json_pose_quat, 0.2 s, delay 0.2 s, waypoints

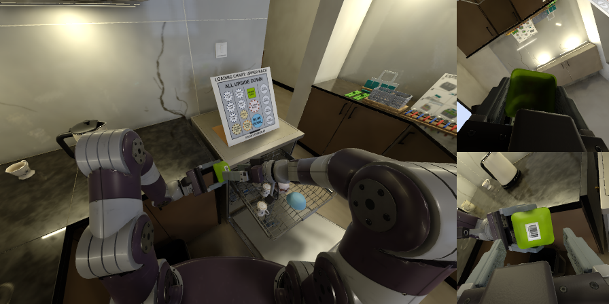R 382 -21 1032, 37 81 -45, 70 -56 -44, 92. L 402 30 1005, 44 -90 3, 67 35 65, 71. Base. Head 0 43. Camera 24 0 1464, 73 0 -68, 0 -100 0
{"right": {"position": [0.382, -0.021, 1.032], "rotation": [0.387, -0.808, -0.265, -0.356], "gripper": 0.092}, "left": {"position": [0.402, 0.030, 1.005], "rotation": [0.703, 0.551, 0.425, -0.143], "gripper": 0.071}, "base": [0.000, 0.000, 0.000], "head": [0.001, 0.751]}

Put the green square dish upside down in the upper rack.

{"right": {"position": [0.398, 0.015, 1.012], "rotation": [0.374, -0.819, -0.264, -0.346]}, "left": {"rotation": [0.702, 0.554, 0.426, -0.139], "gripper": 0.061}, "head": [0.013, 0.747]}
